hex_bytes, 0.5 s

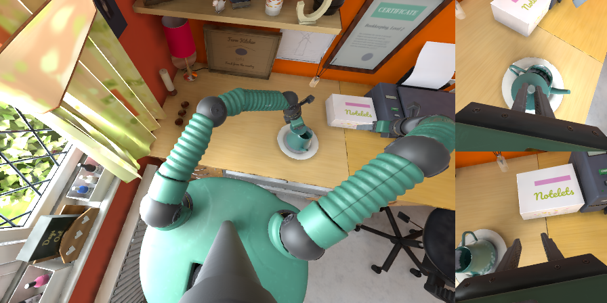R 678 658 379, 3 88 48, 100 0 -6, 45. L 371 691 413, 54 84 9, 17 -1 -99, 17. Camera 870, 0 93 36, 100 0 0

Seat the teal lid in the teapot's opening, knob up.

8028018018018007FF97895A8F1A2B8018007FFFEC
